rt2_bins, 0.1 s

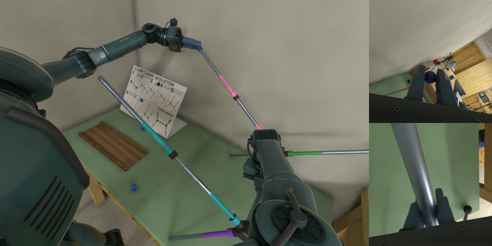R 608 -110 175, 14 -30 -94, 39 -86 33, 18. L 629 400 494, 72 -68 -9, -48 -59 65, 19. Base. Camera 206 -226 677, 42 67 -61, 87 -48 8

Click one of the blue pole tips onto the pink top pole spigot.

0 128 128 128 128 128 128 255 128 129 129 127 128 129 175 128 128 128
